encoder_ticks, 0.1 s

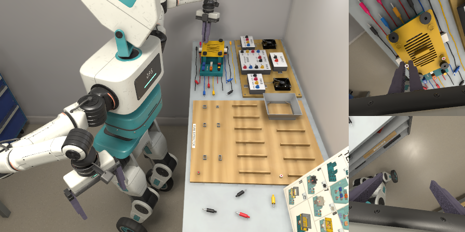R joints 82 112 -54 124 -70 112 -139, 219 -470 229, 0 0 -100, -40 -92 0, 128. L joints 71 117 -77 73 108 -97 -139, 132 691 131, -2 -22 -98, 99 -10 1, 10. Torso joints 370. Base. Camera 640 -770 993, -33 64 -69, 91 41 -6
2984,3324,1438,3464,1255,3321,464,128,2851,3385,1169,2878,3279,940,465,10,370,0,0,2048

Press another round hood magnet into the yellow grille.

2984,3324,1438,3465,1254,3321,464,128,2842,3337,1161,2741,3272,937,430,0,370,0,0,2048
